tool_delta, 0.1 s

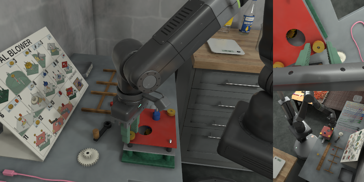R -4 412 406, 0 100 0, -50 0 -87, 35. Base. Camera 514, 2 55 83, 100 -3 0

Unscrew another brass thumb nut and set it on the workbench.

R500500501500500557500 B500500500
